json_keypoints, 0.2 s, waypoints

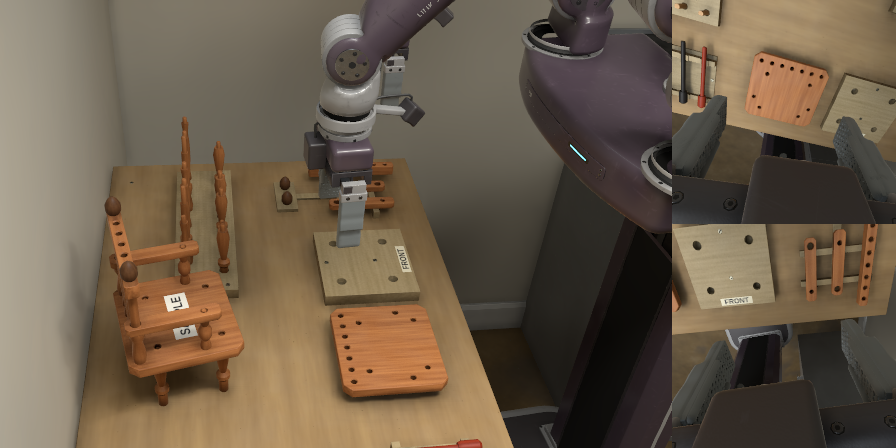R 347 -226 296, 0 0 -100, 0 -100 0, 94. L 495 106 308, 0 0 -100, 0 -100 0, 94. Base. Camera 718 902 925, -21 -76 -61, -97 22 6
{"right": {"points": [347.1, -226.4, 415.7, 346.8, -169.3, 295.7, 346.8, -283.3, 295.7]}, "left": {"points": [495.0, 105.9, 428.0, 494.8, 49.0, 308.0, 494.8, 163.0, 308.1]}, "base": [0.0, 0.0, 0.000]}

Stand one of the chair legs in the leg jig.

{"right": {"points": [347.0, -226.3, 415.8, 346.9, -169.2, 295.8, 346.9, -283.2, 295.7]}, "left": {"points": [495.0, 106.0, 428.0, 494.8, 49.1, 308.0, 494.8, 163.1, 308.1]}, "base": [5.5, -17.0, 0.113]}
